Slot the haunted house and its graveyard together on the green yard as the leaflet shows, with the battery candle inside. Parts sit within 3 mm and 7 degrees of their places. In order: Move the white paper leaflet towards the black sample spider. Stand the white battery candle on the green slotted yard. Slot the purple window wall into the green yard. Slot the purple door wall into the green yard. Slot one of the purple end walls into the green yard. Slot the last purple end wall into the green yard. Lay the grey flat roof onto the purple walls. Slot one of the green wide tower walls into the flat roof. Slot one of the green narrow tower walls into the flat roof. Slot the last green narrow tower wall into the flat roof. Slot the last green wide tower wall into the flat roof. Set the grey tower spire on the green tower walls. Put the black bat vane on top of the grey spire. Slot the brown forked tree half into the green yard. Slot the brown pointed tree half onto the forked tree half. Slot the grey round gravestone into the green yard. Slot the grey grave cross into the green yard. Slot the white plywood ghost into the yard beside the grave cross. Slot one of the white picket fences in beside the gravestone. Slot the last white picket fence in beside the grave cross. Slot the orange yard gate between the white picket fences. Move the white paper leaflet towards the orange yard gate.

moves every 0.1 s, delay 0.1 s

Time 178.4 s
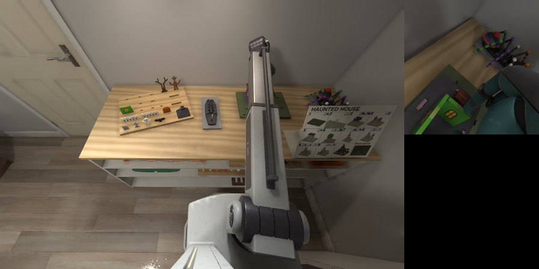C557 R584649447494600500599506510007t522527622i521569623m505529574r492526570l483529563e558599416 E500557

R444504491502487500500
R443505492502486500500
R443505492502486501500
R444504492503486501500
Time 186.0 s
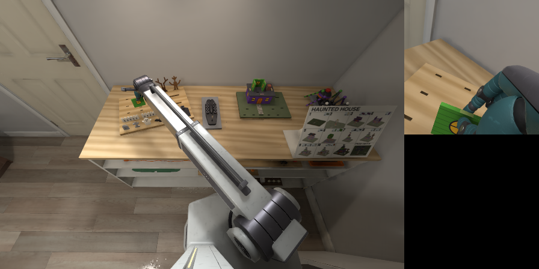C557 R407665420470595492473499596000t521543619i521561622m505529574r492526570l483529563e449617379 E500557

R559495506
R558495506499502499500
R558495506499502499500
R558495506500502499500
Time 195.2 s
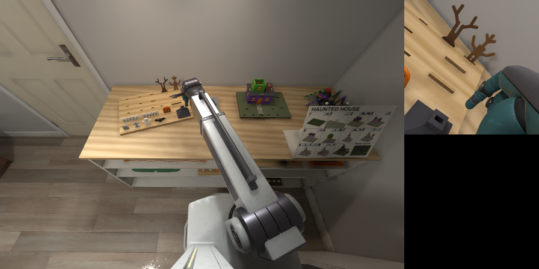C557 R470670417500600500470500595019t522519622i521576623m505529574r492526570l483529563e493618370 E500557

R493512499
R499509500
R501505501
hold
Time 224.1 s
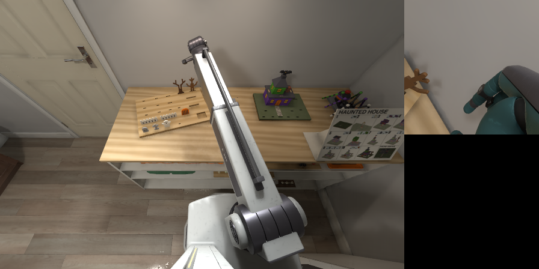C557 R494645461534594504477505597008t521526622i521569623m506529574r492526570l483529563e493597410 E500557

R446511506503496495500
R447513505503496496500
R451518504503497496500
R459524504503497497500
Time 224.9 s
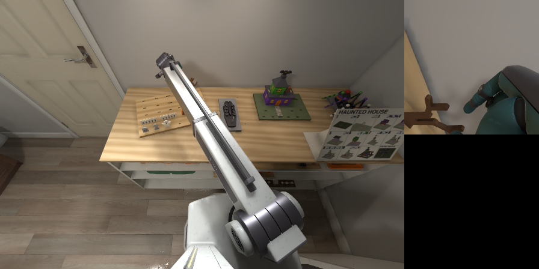C557 R461663464544589513470500596008t521526622i521569623m506529574r492526570l483529563e464616411 E500557

R501515500
R501509501
R501505501
hold
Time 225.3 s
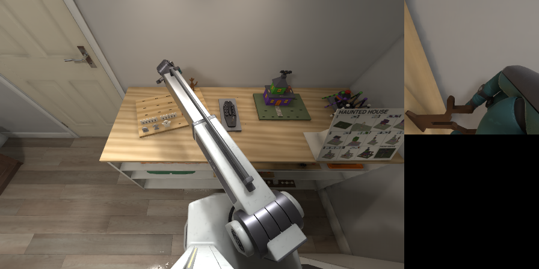C557 R461669465543589514470500595008t521526622i521569623m506529574r492526570l483529563e464620411 E500557

hold
R501499500
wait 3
R502499500
hold
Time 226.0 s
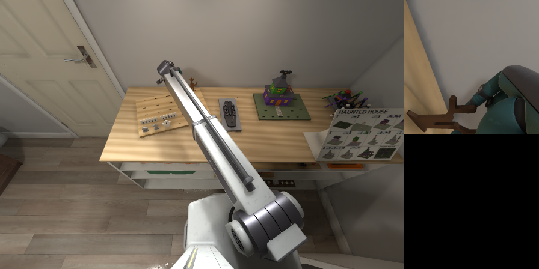C557 R461669465543589514470500595008t521526622i521569623m506529574r492526570l483529563e464620411 E500557

hold
hold
R501509501
R501517501
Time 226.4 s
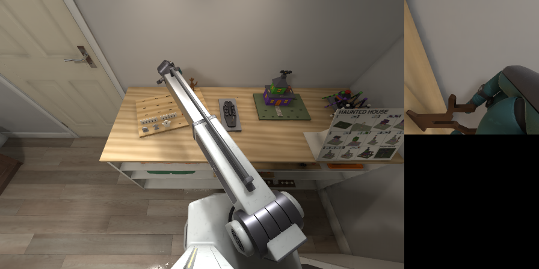C557 R462670465543589514470500595008t521526622i521569623m506529574r492526570l483529563e464621411 E500557

R501520501
R501516500
R501511500
hold
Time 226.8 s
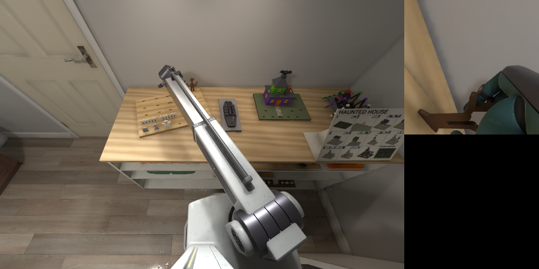C557 R462677465543589513470500595008t521526622i521569623m506529574r492526570l483529563e464627411 E500557

hold
hold
Rt499513500i501495500
hold
Ri500493499
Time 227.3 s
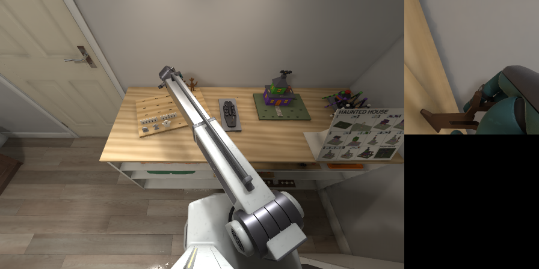C557 R462677465543589514470500595000t521532623i521566623m506529574r492526570l483529563e464627411 E500557

Rt500504500i499489498
Ri499490497
Ri500492498
Ri500493498
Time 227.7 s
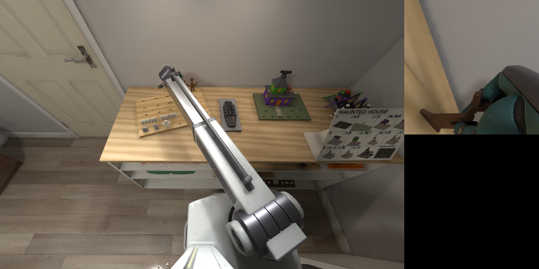C557 R462677465543589514470500595000t521538623i521556621m506529574r492526570l483529563e464627411 E500557

Rt500502499
Rt501504498i500492497
Rt501506497i499491496
Rt501508497i499492497
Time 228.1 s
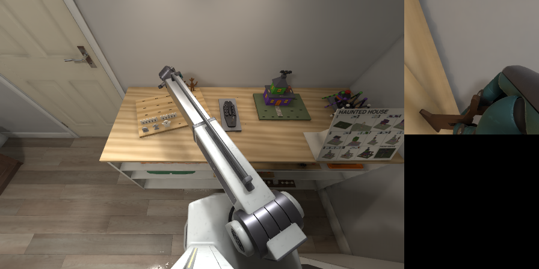C557 R462677465543589514470500595000t521537623i522553620m506529574r492526570l483529563e464627411 E500557

Rt501510496i499491496
R501499500
R501495500
R501489500
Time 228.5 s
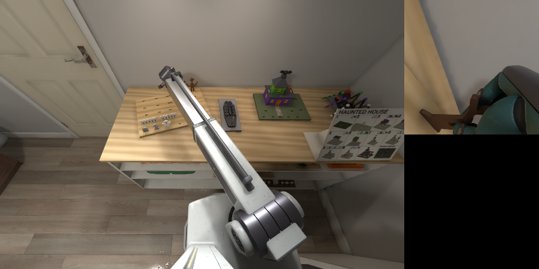C557 R462676465543589514470500595000t521537622i521552620m506529574r492526570l483529563e464627411 E500557

R501481500
R501473500
R501463500
R502456500
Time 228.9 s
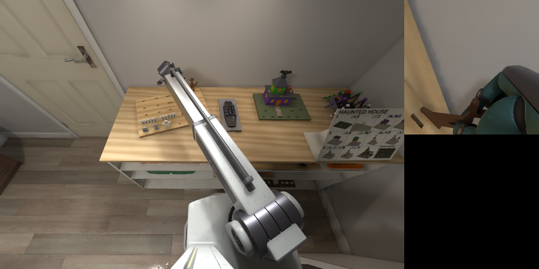C557 R462666465543589514470500595000t521537622i521552620m506529574r492526570l483529563e464617411 E500557

R507453501
R514454502
R526459504499501500500
R537466506
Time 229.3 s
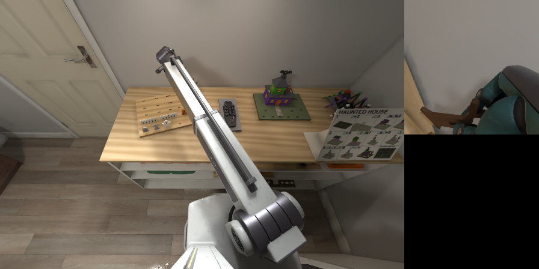C557 R467647465543589513471500596000t521537622i521552620m506529574r492526570l483529563e469601412 E500557

R548477507500502500500
R554486507500502499500
R557493508500502499500
R558494508500502500500
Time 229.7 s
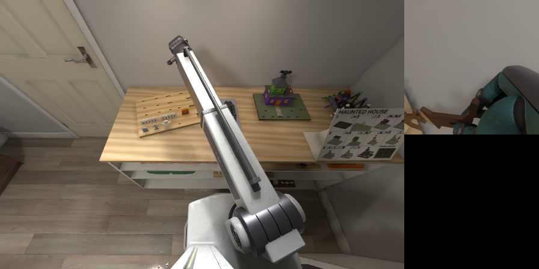C557 R488640468544589512473501596000t521537622i521552620m506529574r492526570l483529563e487595414 E500557

R558495507500502500500
R558495506499502500500
R559496505499502499500
R559496504500502500500
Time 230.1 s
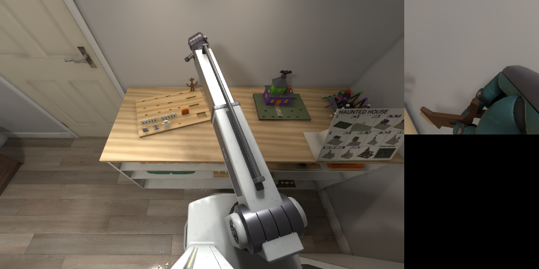C557 R512638471544589510476501597000t521537622i521552620m506529574r492526570l483529563e507593416 E500557

R559495503500502500500
R559495502500502500500
R558495501500502499500
R558495500500503499500
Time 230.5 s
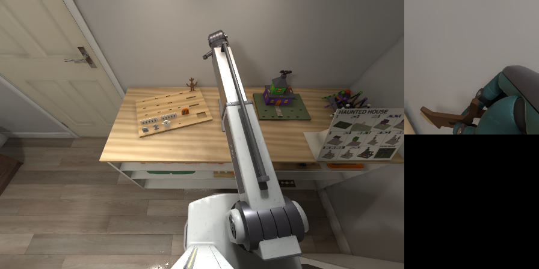C557 R536636472544589509478501598000t521537622i521552620m506529574r492526570l483529563e527592417 E500557

R558495500
R559495499500502500500
R558495497500502500500
R558495496499502500500
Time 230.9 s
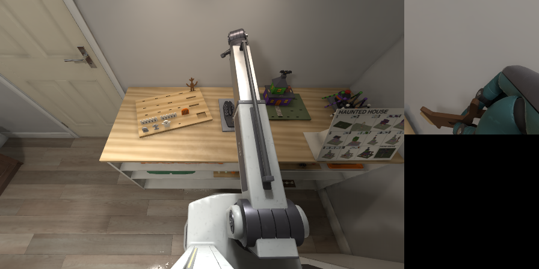C557 R557635471545589507481501598000t521537622i521552620m506529574r492526570l483529563e542591416 E500557

R558496496499502499500
R558496495500502499500
R557495493500502499500
R557495492500502500500
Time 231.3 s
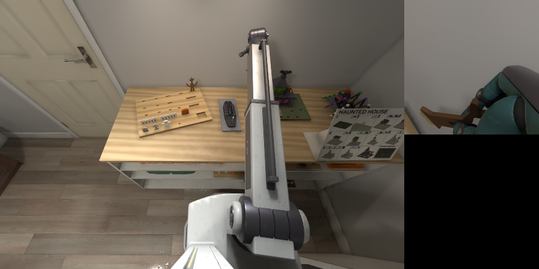C557 R584633469545589505484502599000t521537622i521552620m506529574r492526570l483529563e566588415 E500557

R557495492500502500500
R557496491500502500500
R557495490499502499500
R557495490499502499500
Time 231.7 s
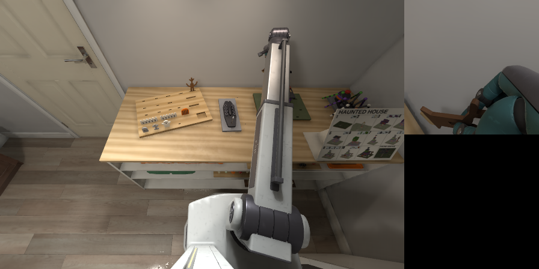C557 R607631465545589504486503599000t521537622i521552620m506529574r492526570l483529563e586587412 E500557

R556495489500502500500
R556495487500502500500
R555495486500502500500
R555496486500502499500
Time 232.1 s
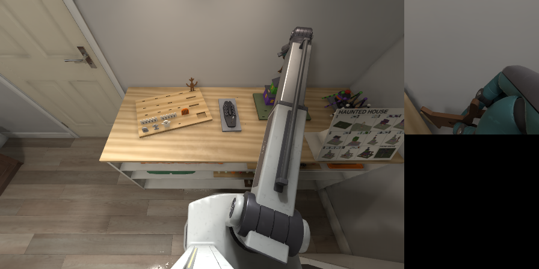C557 R630629460545589502489503599000t521537622i521552620m506529574r492526570l483529563e606585408 E500557

R556497485500502499500
R554499485499502500500
R550507485499502500500
R544516487500502499500
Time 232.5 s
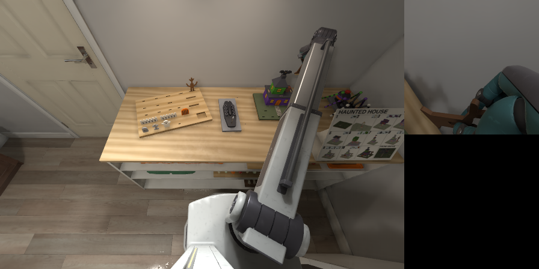C557 R653629453545589500492504600000t521537622i521552620m506529574r492526570l483529563e625585404 E500557

R534527490500502499500
R525534493
R514538497
R507539498
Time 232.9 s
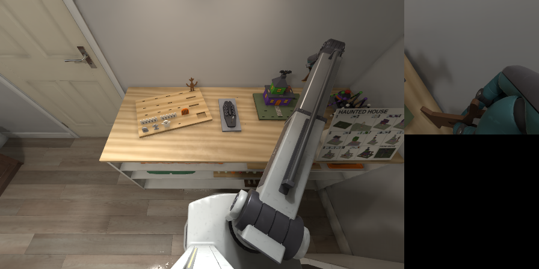C557 R664642450546589500493504600000t521537622i521552620m506529574r492526570l483529563e634596401 E500557

R502538499
R500538500
R500537501
R499536501
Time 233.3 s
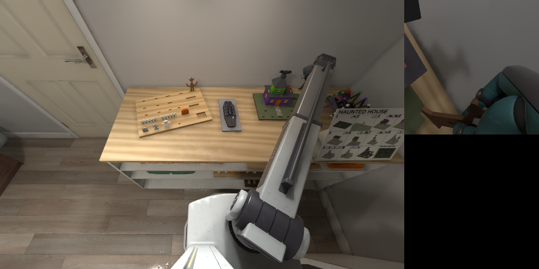C557 R665658450546589500493504600000t521537622i521552620m506529574r492526570l483529563e635610401 E500557

R499530501
R499523500
R500516500
R500510500
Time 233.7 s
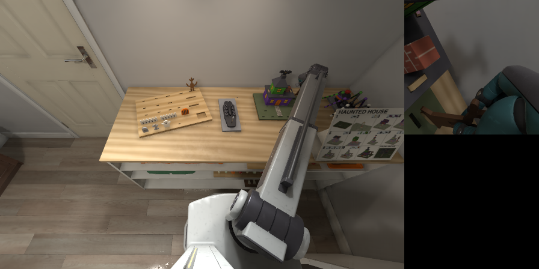C557 R664669450546589500493504600000t521537622i521552620m506529574r492526570l483529563e634619401 E500557

R500505501
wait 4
R499500500
hold
R499500500
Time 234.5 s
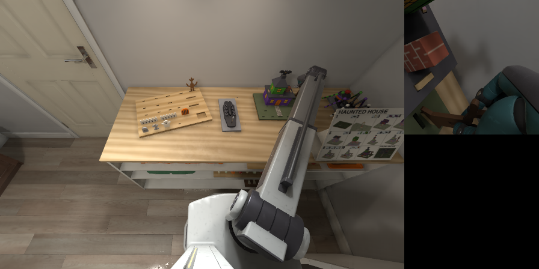C557 R664670450546589500493504600000t521537622i521552620m506529574r492526570l483529563e634620401 E500557

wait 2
R500501501499502500500
R500501501498504500500
R500502501497505500500
R500502501497504500500
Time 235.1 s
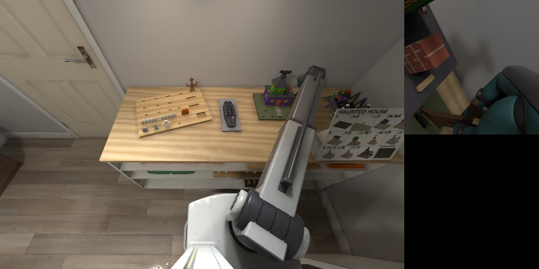C557 R664670450546589497497505600000t521537622i521552620m506529574r492526570l483529563e633620403 E500557

R500502501496504500500
R500501501496505499500
R500501501497505499500
R500502501497504500500
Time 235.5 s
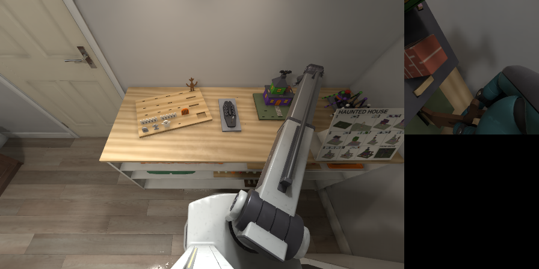C557 R665671450546588489504510599000t521537622i521552620m506529574r492526570l483529563e632620406 E500557

R500502501
R500503501
R499505500
R500507500
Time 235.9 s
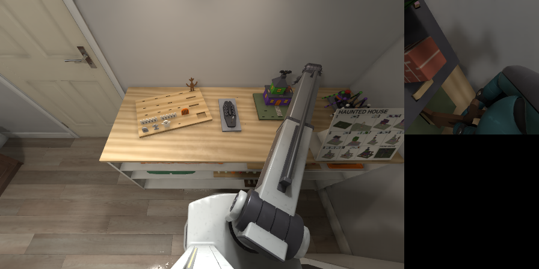C557 R665672450545588486506513599000t521537622i521552620m506529574r492526570l483529563e632621408 E500557

R500508500
R500508500
R499508500t500504500i499497499
Rt500506500i499495498
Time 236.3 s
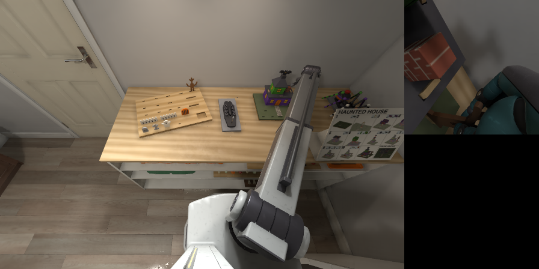C557 R665675450545588486506512599000t520537622i521551619m506529574r492526570l483529563e632623408 E500557

R500503501t501509500
Rt502512498i500495499
R500500501t503514495
R500494500t503514493i500495498
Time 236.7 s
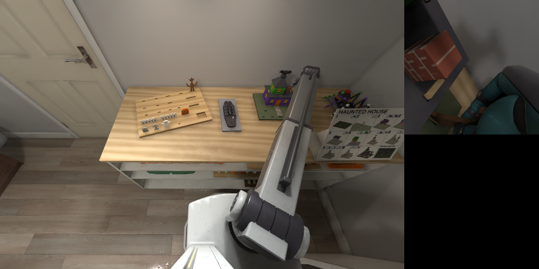C557 R665675450545588486506513599000t520537624i521552620m506529574r492526570l483529563e632623408 E500557

R500489500
R500490500
hold
hold
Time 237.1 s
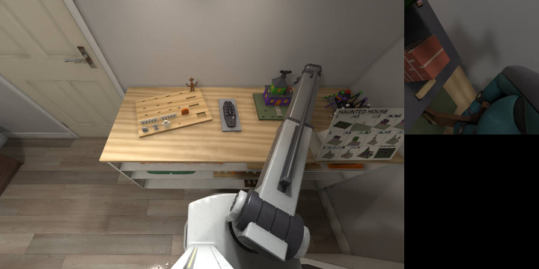C557 R665672450545588486506513599000t521538623i521552620m506529574r492526570l483529563e632621407 E500557

hold
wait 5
R499500500501501498500
R498501500501502496500
R497502500501502495500
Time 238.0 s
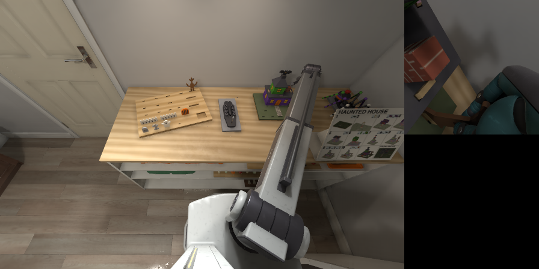C557 R664672450547587486508511599000t521538623i521552620m506529574r492526570l483529563e630621407 E500557

R498502500501501495500
R499502500
R499503500
R499505500
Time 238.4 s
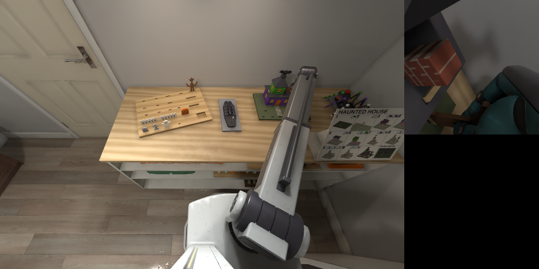C557 R664673450551585487509510599000t521538623i521552620m506529574r492526570l483529563e628623407 E500557

R500507500
R500508500
R500508500
R499507500t501501499i500502500
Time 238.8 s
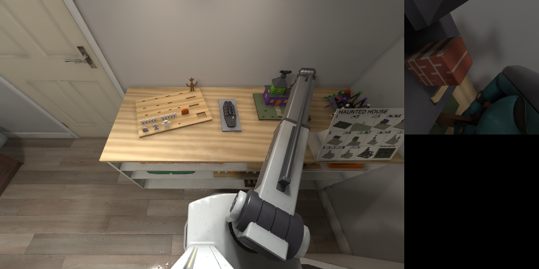C557 R664676449551585487509510599000t520538623i521552620m506529574r492526570l483529563e628626407 E500557

R500506501500500500500t502502499i501505501
hold
Rt503504499i502503501
Rt502504499i500497499m500500501
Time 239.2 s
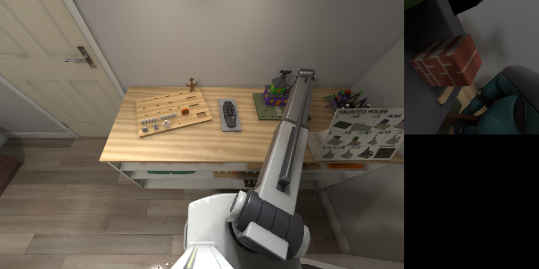C557 R664677450551585487509510599000t521539622i522558622m506529574r492526570l483529563e628627407 E500557

R499496500i499495499l501501503
R500491500
R500488500
R500490500
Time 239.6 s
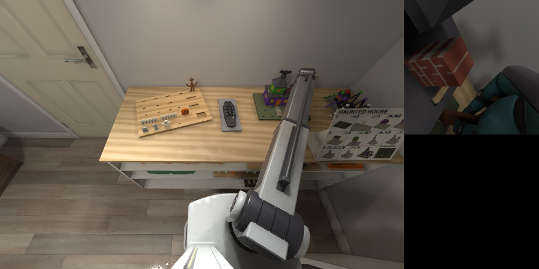C557 R664674449551585487509510599000t522539622i521556621m506529574r492526570l483529564e628624406 E500557

R499494500t498500500l501500500
Rt497500500
R500499501t496500500
Ri500498499
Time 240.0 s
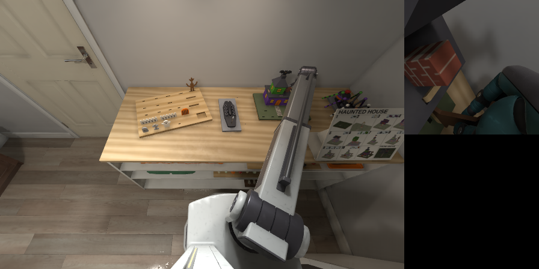C557 R664673450551585487509510599000t520538623i521555621m506529574r492526570l482529563e628623407 E500557

Rt498503499i500499500
Rt501504498i500501500
R499502500500501500500
R498506499499503501500
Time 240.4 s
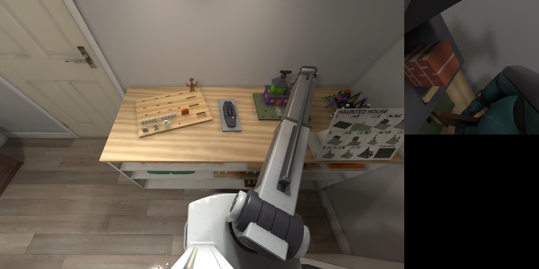C557 R664673450551585487510510599000t520539622i521556621m505529574r492526570l482529563e628623407 E500557

R498508499499503501500
R499506500
R500505500
R500506500
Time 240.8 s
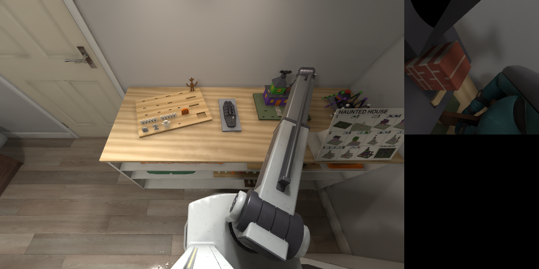C557 R664676449550585485512511599000t520539622i521556621m505529574r492526570l482529563e627625407 E500557

R500508500
R499509501
R499507501
Rt502500501i500496499l501500501
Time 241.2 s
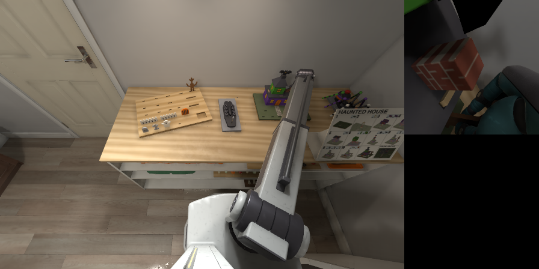C557 R663678449550585485512511599000t519539622i521556621m505528572r492526570l483529563e627627408 E500557

Rt503501502m501501504l501500502
Rt504502501i500496499m501501506
Rt503505499i500498499m501502508
R501502500t502508497i499500500l501501501
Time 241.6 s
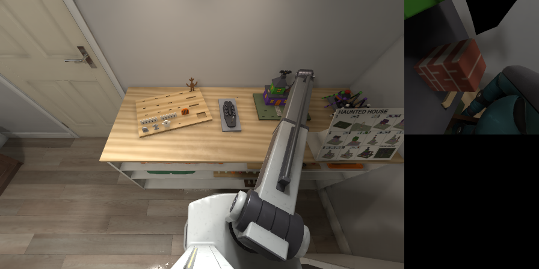C557 R664678449550585485512511599000t522537624i521554621m506529572r492526570l482529564e628627408 E500557

R501498500t501509495i500502500m500502508
R500494500
R500491501t498501499i500495498m499499498
R500492501t495498501m499498493
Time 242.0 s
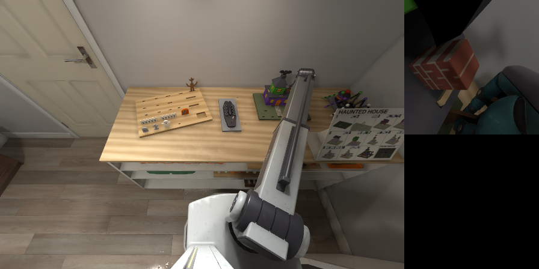C557 R664676449550585485512511599000t523541621i521558621m506530577r492526570l482529563e628625407 E500557

Rt493496502i500495499m499498492
Rt494498501i500495499m500500498
R499499500t498501500i500495499m500500502l501500501
Rt502504498i499494498
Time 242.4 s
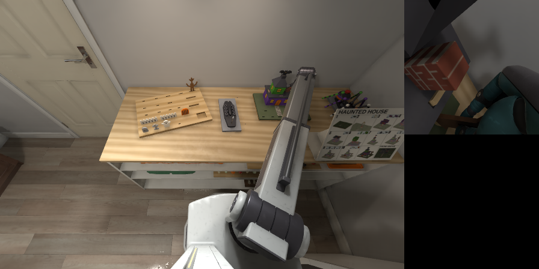C557 R664675449550585485512511599000t517536624i521553621m505528572r492526570l482529563e628624407 E500557

hold
R501500500
R503497500t504505499i500502500m501501501
R506493500t506508498i501504501
R509491499t507510498i501504501m501502502
